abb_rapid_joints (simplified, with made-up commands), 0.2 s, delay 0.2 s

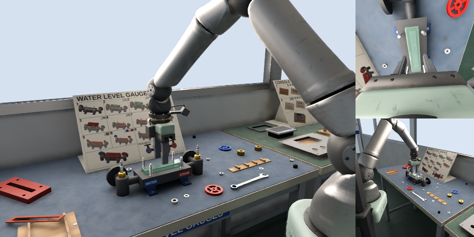R joints 35 33 1 102 -1 45 -69, 470 -291 941, 0 0 -100, -59 81 0, 44. Torso joints 545. Camera 321 472 1262, 12 -96 -24, -99 -12 0
MoveAbsJ [34.9,33.1,1.3,102.0,-1.3,45.0,-69.0], v10, fine, tool0;
g_MoveTo 44.4;
Set_torso [544.6];

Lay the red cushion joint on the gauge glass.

MoveAbsJ [26.3,33.1,0.6,93.4,0.2,56.1,-54.1], v300, fine, tool0;
